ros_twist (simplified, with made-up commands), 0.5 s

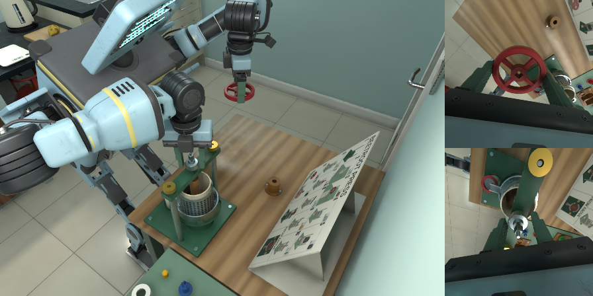R 453 -97 1023, 0 0 -100, 85 53 0, 43. L 420 169 1081, 0 0 -100, 63 -78 0, 88. Base. Camera 830 -473 1578, -43 58 -69, 82 58 -3

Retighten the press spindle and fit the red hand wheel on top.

right_twist: {linear: {x: -0.001, y: -0.001, z: -0.001}, angular: {x: 0.00, y: -0.01, z: 2.06}}
right_gripper: {position: 0.043}
left_twist: {linear: {x: 0.000, y: 0.000, z: 0.000}, angular: {x: 0.00, y: 0.00, z: 0.00}}
left_gripper: {position: 0.079}
cmd_vel: {linear: {x: 0.000, y: 0.000}, angular: {z: 0.000}}
